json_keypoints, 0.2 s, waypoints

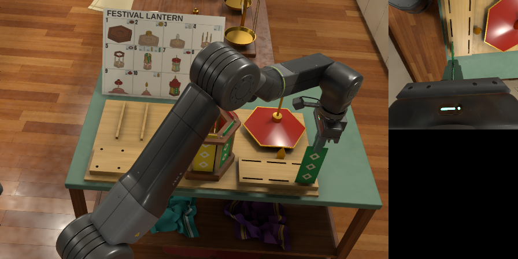R 649 -281 189, 0 0 -100, 88 47 0, 3. Base. Camera -237 -355 1039, 63 32 -71, 51 -86 6
{"arm": {"points": [649.0, -281.3, 308.6, 638.8, -286.4, 188.6, 659.1, -275.5, 188.6]}, "base": [0.0, 0.0, 0.000]}

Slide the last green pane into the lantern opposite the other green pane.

{"arm": {"points": [648.8, -281.2, 348.6, 640.1, -285.7, 228.6, 657.8, -276.3, 228.6]}, "base": [-0.1, 0.1, 0.000]}
